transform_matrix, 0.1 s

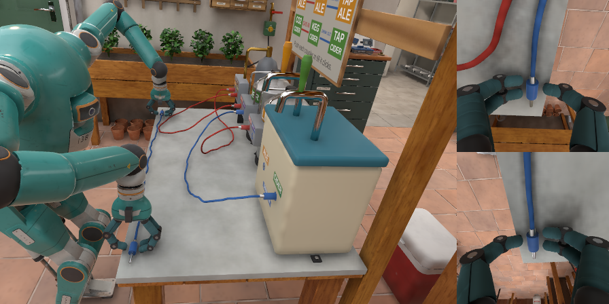R 346 -331 762, 1 -21 -98, 100 5 0, 28, tips 0 -23 129, 12 22 130, -12 22 131. L 297 508 762, -1 20 -98, -100 -5 0, 28, tips 0 23 129, 12 -22 130, -12 -22 130. Base. Camera 505 -872 1359, 8 87 -49, 100 -5 8
right matrix: -0.053 0.999 0.008 0.346 0.977 0.053 -0.208 -0.331 -0.208 -0.004 -0.978 0.762; gripper: 0.028; thumb: 0.000 -0.023 0.129; index: 0.012 0.022 0.130; middle: -0.012 0.022 0.131
left matrix: 0.054 -0.998 -0.009 0.297 -0.978 -0.055 0.199 0.508 -0.199 -0.002 -0.980 0.762; gripper: 0.028; thumb: 0.000 0.023 0.129; index: 0.012 -0.022 0.130; middle: -0.012 -0.022 0.130
base: 0.000 0.000 0.000

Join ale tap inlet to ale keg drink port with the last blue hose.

right matrix: -0.053 0.999 0.007 0.345 0.977 0.054 -0.208 -0.332 -0.208 -0.004 -0.978 0.761; gripper: 0.023; thumb: 0.000 -0.018 0.129; index: 0.012 0.019 0.131; middle: -0.012 0.018 0.131
left matrix: 0.054 -0.999 -0.009 0.297 -0.978 -0.054 0.199 0.508 -0.200 -0.002 -0.980 0.762; gripper: 0.023; thumb: 0.000 0.019 0.129; index: 0.012 -0.018 0.130; middle: -0.012 -0.018 0.130
